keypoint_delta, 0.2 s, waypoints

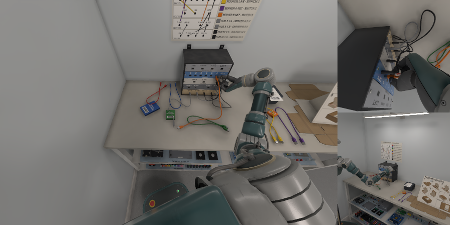R 291 458 566, -71 2 70, -11 98 -14, 0, tips 14 40 123, 17 59 126, 7 45 62, -11 43 56, -22 42 51. Base. Camera 633, 0 82 58, 100 0 0

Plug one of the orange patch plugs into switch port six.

R500498504500502501500502500t504529486i504469484m500500500r500500500l501500500
